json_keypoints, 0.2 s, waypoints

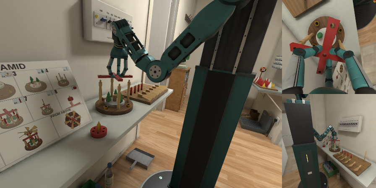R 126 -455 954, 1 0 -100, 65 76 1, 28, tips 0 -29 152, 8 5 151, -25 14 152. Base. Camera 623 119 1112, -74 -59 -32, -65 75 9
{"arm": {"points": [125.8, -455.1, 1074.2, 110.9, -472.9, 954.0, 142.0, -436.3, 954.4], "thumb": [0.0, -28.7, 151.9], "index": [7.9, 4.6, 151.2], "middle": [-25.1, 14.5, 151.6]}, "base": [0.0, 0.0, 0.000]}

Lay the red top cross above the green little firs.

{"arm": {"points": [126.3, -454.6, 1064.1, 115.8, -469.1, 944.2, 137.5, -443.7, 943.9], "thumb": [0.0, 0.6, 137.4], "index": [-22.1, -14.4, 124.2], "middle": [7.9, -7.5, 129.6]}}
